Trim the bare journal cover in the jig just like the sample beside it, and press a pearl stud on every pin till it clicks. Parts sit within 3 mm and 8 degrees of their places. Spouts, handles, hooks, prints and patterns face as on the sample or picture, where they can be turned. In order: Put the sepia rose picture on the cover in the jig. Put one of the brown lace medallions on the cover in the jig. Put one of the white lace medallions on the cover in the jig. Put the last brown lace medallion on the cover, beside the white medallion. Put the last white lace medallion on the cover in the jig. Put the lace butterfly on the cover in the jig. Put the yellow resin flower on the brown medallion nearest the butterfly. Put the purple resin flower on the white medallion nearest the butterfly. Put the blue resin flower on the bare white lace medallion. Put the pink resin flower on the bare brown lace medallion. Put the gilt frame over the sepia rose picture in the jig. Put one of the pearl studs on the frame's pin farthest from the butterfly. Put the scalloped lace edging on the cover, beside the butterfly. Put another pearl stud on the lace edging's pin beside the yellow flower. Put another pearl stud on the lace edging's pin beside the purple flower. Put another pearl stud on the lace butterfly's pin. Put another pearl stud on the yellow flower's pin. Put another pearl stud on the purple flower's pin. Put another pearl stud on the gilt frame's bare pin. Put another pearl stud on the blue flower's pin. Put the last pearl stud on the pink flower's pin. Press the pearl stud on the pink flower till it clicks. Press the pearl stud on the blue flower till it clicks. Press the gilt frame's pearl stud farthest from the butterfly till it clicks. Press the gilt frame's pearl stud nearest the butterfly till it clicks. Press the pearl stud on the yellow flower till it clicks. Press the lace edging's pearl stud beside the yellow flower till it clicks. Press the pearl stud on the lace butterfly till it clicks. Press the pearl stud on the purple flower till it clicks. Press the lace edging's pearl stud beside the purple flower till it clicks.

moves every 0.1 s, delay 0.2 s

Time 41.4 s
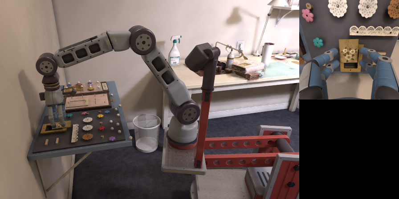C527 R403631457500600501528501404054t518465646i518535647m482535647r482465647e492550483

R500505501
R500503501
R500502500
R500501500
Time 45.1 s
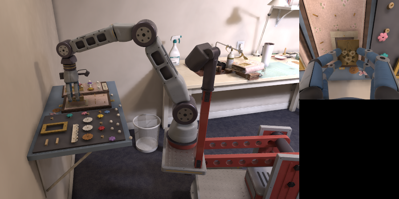C527 R404630512500600499524499403037t518474646i518527646m482527646r482472646e496547503

R500504500
hold
R500500500
hold
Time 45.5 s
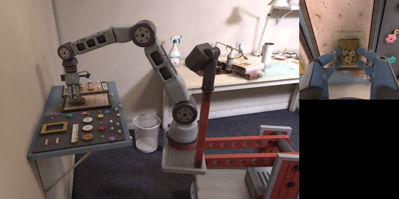C527 R404632514500600500524500403037t518474646i518527646m482527646r482472646e495547504

hold
R500501499
R500503498500501500500
R500505499
R499505500
R499505500
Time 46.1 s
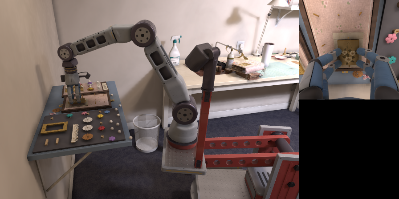C527 R404633514500600500523500403037t518474646i518527646m482527646r482472646e495547504

R500505500
R500505500
R500505500
R500504500
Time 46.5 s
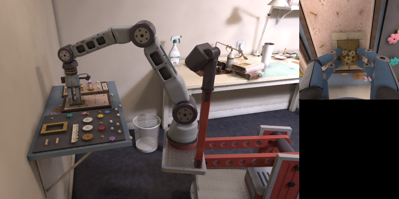C527 R404636514500600500523500403037t518474646i518527646m482527646r482472646e495547504

R500500500
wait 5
R500500500r500509498
R500499500t500500501i500497499m500496499r500505499
Rt500497501i500502501m500501501r500501500
Rt500495501i500504501m500504501r500498500
Ri500505501r500497500
Ri500503500
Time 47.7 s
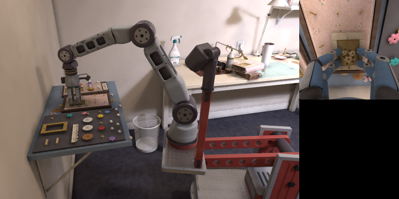C527 R404636514500600500523500403037t518474646i518527646m482527646r482472646e495548504

hold
hold
R500499500
R500498500
R500494500
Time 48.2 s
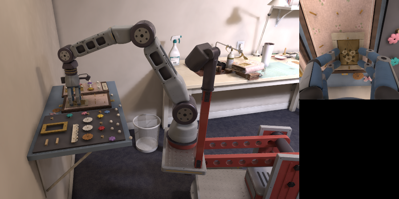C527 R404635514500600500523500403046t518469647i518531646m482530647r482469646e495548504

R500490500
R500488500
R500489500
R500493500
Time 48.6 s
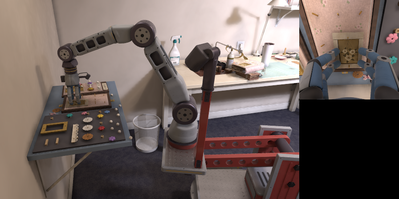C527 R404633514500600500523500403046t518469647i518531646m482531647r482469646e495547504

hold
hold
hold
Rt500510502i500496502m500497502r500504502
Rt500532502i500491506m500492505r500510506
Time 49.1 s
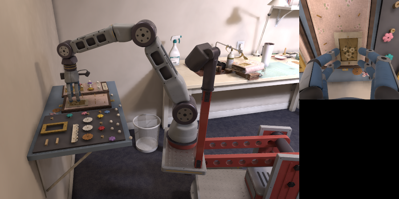C527 R404630514500600500523500403046t518469647i518531646m482531647r482469646e496547504

Rt500552495i500485508m500483508r500515508
Rt500560482i500480506m500482506r500520506
Ri500486503m500484503r500513503
Rt500526484i500488500m500491500
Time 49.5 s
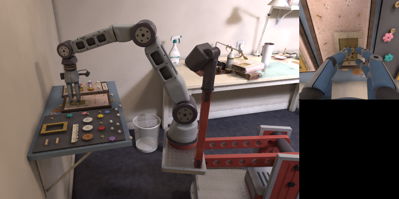C527 R404630514500600500523500403000t518509648i518523654m482522654r482478654e496547504

Rt500515489i500484499m500497500r500505500
Rt498509492i500480496m500497497r500505497
Rt492497499i500467482m500494486r500508485
Rt487485502i500476466m500496467r500504467
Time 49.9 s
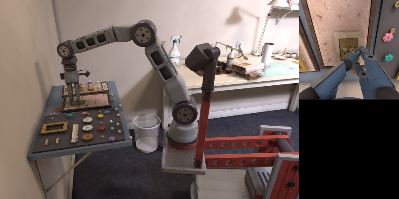C527 R404630514500600500523500403000t518523644i518532658m482511655r482489656e496547504

Rt485480501i500483458m500500459r500496459
Rt490481501i500490461m500504467r500495467
Rt496492499m500505482r500499483
Rt498496500i500504493r500498497
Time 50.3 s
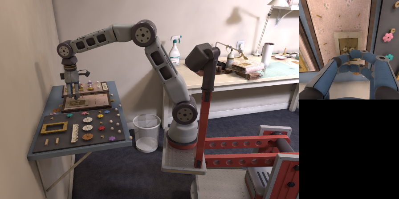C527 R404630514500600500523500403000t503505646i518508623m482507620r482492620e496547504

Rt499499500i500502497m500502498r500498498
R500500499t499500500m500501499
R498498497499499501500i500500499
R495496494499498503500t500502500r500499499
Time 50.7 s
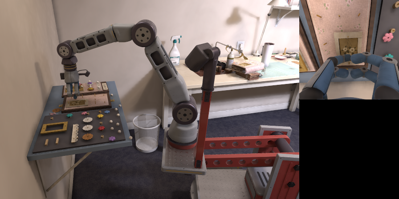C527 R404630514500600500523500403000t500498646i518512609m482511609r482490610e496547504

R491496490499496505500
R487497485498495506500t500501501i500499499
R482499480497494508500
R479500476497492510500
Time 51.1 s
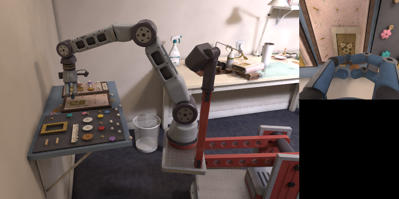C527 R401629511495600499527500404000t500501646i518512609m482511608r482489608e496547503

R478500474497492510500
R478500474496492510500
R478501476495492510500
R480502478495493509500
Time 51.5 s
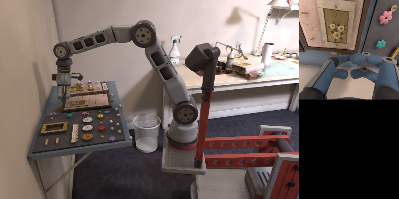C527 R392629500482598493537500407000t500500646i518511608m482511608r482489608e495547501

R485505483496494507500
R490508488497495506500
R495508494
R498505498499499502500
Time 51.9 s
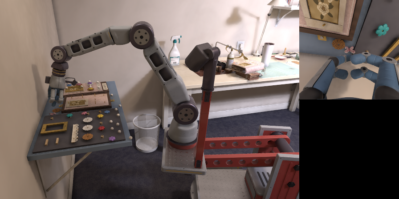C527 R384630492472595485547500412000t500501646i518511608m482511608r482489608e493548499

R499502500
hold
hold
hold
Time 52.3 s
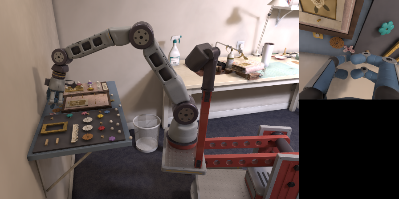C527 R383632491470594483548500412000t500501646i518511608m482511608r482489608e493548499

hold
R500507500
R500513501
R499515501
R499511500
R500508500
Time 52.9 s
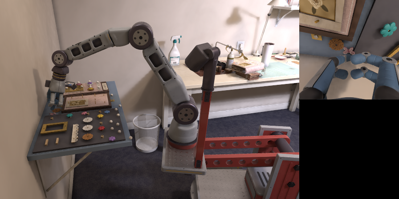C527 R383635491470594483548500412000t500501646i518511608m482511608r482489608e492549499

R500506500
hold
hold
R502500497
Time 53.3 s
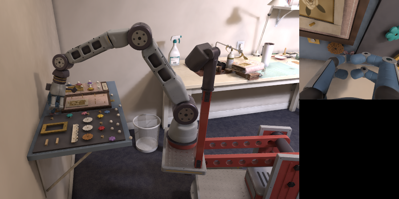C527 R383638491470594483548500412000t500501646i518511608m482511608r482489608e491549499

R502500493t500499501
R502500491
R502500492
R503500492
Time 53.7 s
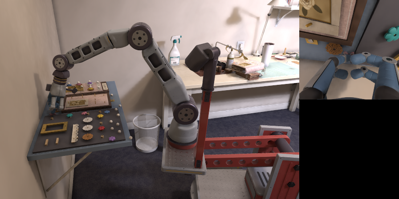C527 R383638490470594483548500412000t500500647i518511608m482511608r482489608e491549499

R503500492
R502501491t501502499
R502502491
Rt502503499
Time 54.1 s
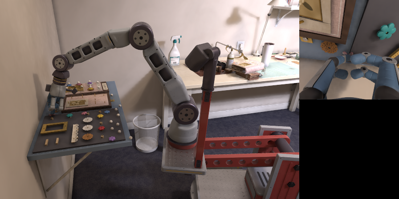C527 R384638487470594484548500412000t499498648i518511608m482511608r482489608e493549498

R501502498t502503499
R504502500
R508502501t501502500
R507501502
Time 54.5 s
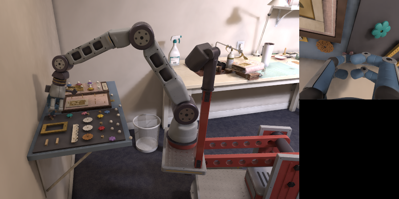C527 R384638485470594484548500412000t500500647i518511608m482511608r482489608e493548497

R503500501
R500492501
R500483500t501499501
R500482500t500499500
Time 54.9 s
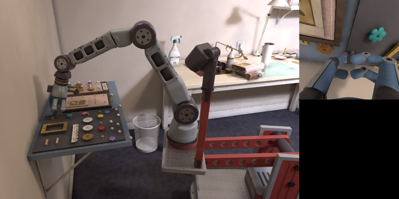C527 R387638485470594483548500412000t500502646i518511608m482511608r482489608e495547497

R500487500t499498500
hold
hold
hold
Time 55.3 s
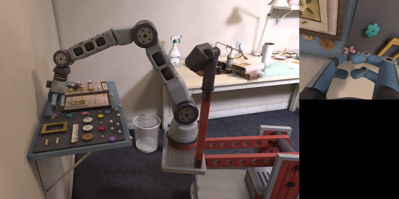C527 R387632485470594483548500412000t501501647i518511608m482511608r482489608e496546497

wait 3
Rt501496502i500501504m500501504r500499504
Rt505479507i500509522m500509521r500491521
Rt511453507i500533537m500533537r500467537
Rt513442501i500549533m500550533r500451533
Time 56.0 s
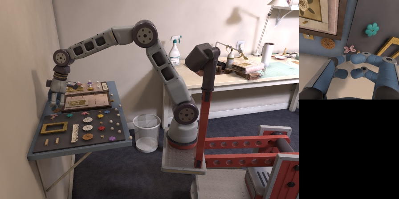C527 R387631485470594483548500412000t501497648i518512611m482512611r482488611e497546497

Rt512451494i500551516m500552516r500449516
Rt507470492
Rt505486495i500516498m500515498r500484498
hold
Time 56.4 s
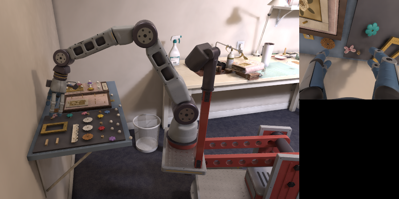C527 R387631485470594483548500412114t515435650i518565648m482565648r482435648e497546497

hold
R500498500t500504500i500497500m500497500r500503500
R500497500t500508500i500493500m500494500r500507500
R499495501t500510500i500490500m500491500r500510500
R498494502501500499500t500510499i500490499m500490499r500511499
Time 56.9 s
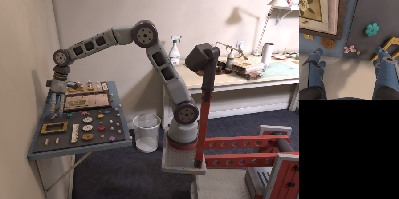C527 R387631485470594483548500412126t519427647i518573647m482573647r482427647e497546497

R497494504t500508499i500490499m500490499r500511499
R496495506501501499500t500506500i500490500m500490500r500510500
R495496508501501499500t500505500i500489500m500490500r500510500
R495497508t500506500i500489500m500489500r500511500
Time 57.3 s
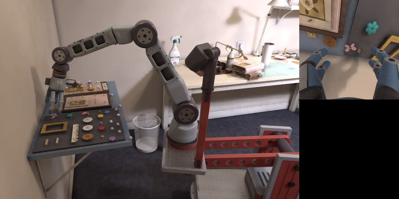C527 R386629486471594484548500412104t519440646i518560646m482560647r482441647e496547497

R494498509500500498500t500507500i500488497m500488498r500511497
R494499509t500508500i500489493m500488494r500511493
R494501509501501499500t500508500i500489489m500489490r500511489
R495500509501501499500t500508497i500490487m500490486r500511487
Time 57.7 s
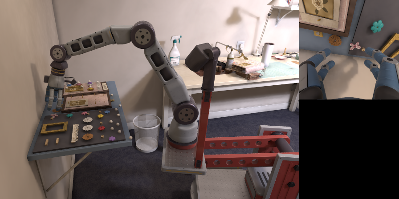C527 R384627489472595485547500412083t518447646i518546646m482547646r482454646e494548498

R494500509t500508494i500490491m500490490r500510491
R494500509501500499500t500509490i500496495m500496494r500504495
R494502508501500498500t500509487i500496498m500496498r500503498
R494503508t500510490
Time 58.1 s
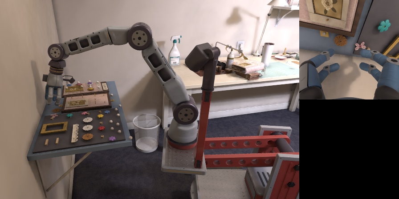C527 R382627493474596486546500411058t518458644i518532632m482532632r482469632e491550500

R495504509501501499500t500506498i500497499m500497499r500503499
R496505508501501499500t500499505i500494498m500494498r500507498
R497508505t500496502i500500501m500499500r500500501
R498510502t500501497m500501501
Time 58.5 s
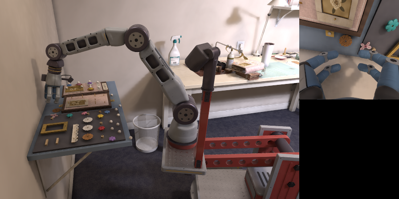C527 R379628497476596487546500411042t518470632i518528630m482528630r482472630e488552501

R500510500t500504495i500503501r500497501
R500511500t500501498i500500499m500499500r500501499
R500510500t500501499i500495498m500496498r500505498
R500510500t500502499i500501500m500501500r500499500
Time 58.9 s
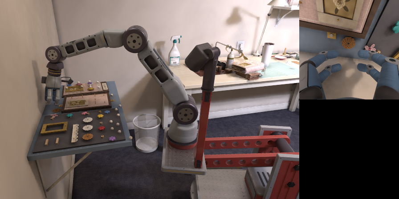C527 R379632498477596488546500411042t518470632i518527631m482527631r482472631e486553501

R500508500i500502501r500498501
R500506500
R500503500
R500502500
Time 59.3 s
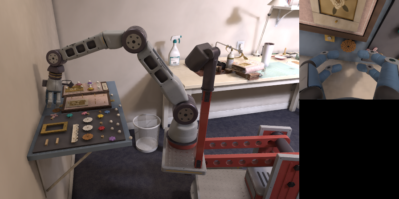C527 R379636498476596488546500411039t518472630i518527630m482527630r482473630e485553501

hold
hold
hold
hold
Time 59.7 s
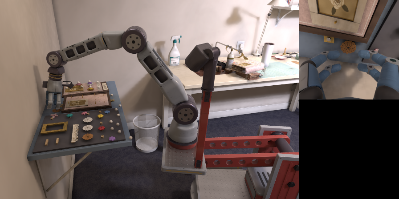C527 R379637498476596488546500411040t518472630i518528631m482528630r482472631e485554501

hold
R499505500501500499500
R498510500
R499511500
R500508500
R500507500
R500506500
